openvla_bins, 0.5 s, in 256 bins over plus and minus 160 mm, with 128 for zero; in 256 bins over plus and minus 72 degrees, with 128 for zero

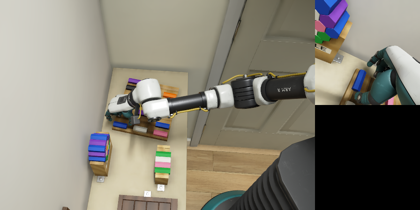R -140 59 1114, -4 57 82, -98 -19 9, 42, tips 15 8 124, 15 86 125, 6 43 74, -10 40 66, -22 40 59. Camera 1040, 2 -53 -85

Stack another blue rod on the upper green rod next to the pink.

126 127 131 127 128 128 112 128 128 128 128 128 128 128 128 128 128 128 128 128 128 128
